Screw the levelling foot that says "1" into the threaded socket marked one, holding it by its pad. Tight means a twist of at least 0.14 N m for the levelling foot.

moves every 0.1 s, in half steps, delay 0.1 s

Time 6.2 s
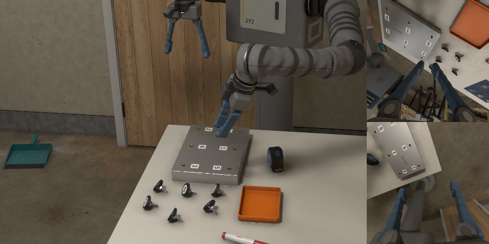C527 R496677712500600500410500543124e439628771 L514701618464590527510532406022e608658642

L411576399507396524500e476598530
L411578399503394524500e470596536
L415580399500396523500e463590540
L417580403498398524500
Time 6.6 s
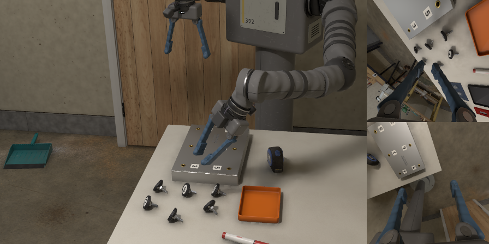C527 R496677712500600500410500543124e439628771 L500714602446584505555539427022e603672646

L428582413495410524500
L442582430495428519500e458546534
L461574453494450513500e471526522
L479558473e485512511
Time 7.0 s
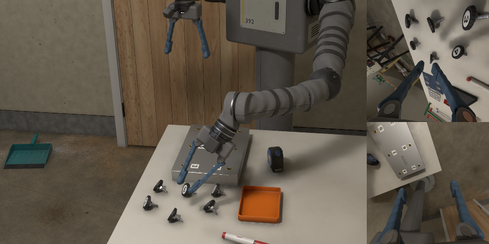C527 R496677712500600500410500543124e439628771 L489727589442578478578546458022e595683653

L490538487496486505500e494508506
hold
hold
hold
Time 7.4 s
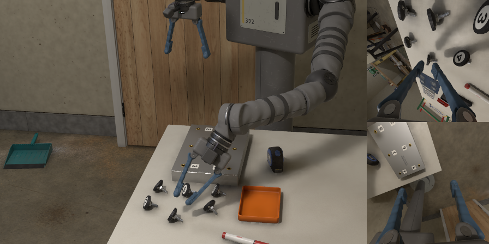C527 R496677712500600500410500543124e439628771 L487733587442576471580548464022e593684654

hold
hold
L500500500
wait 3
L496506498500498500500
L491514496
L484522493500496500500
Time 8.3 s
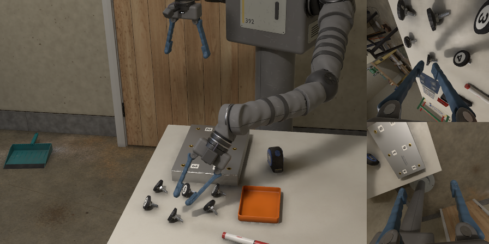C527 R496677712500600500410500543124e439628771 L487733587442576471580548464022e593684654

L477528493500494500500
L476530491
L478530490
L483524491
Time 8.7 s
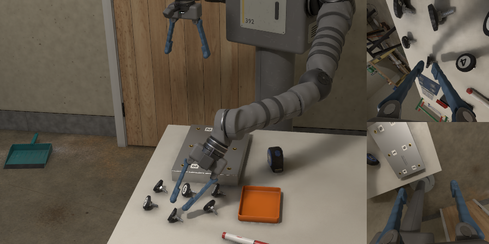C527 R496677712500600500410500543124e439628771 L484738586443576470581548467022e588684656

L487518494
hold
hold
hold
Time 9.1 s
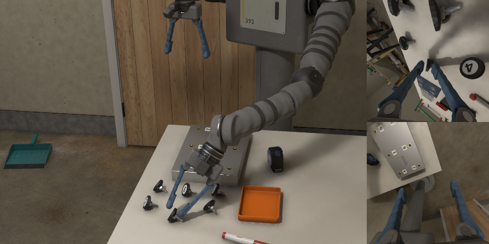C527 R496677712500600500410500543124e439628771 L482741584443576469581548467022e583683658

hold
L500500500499500498478
hold
L500500500
hold
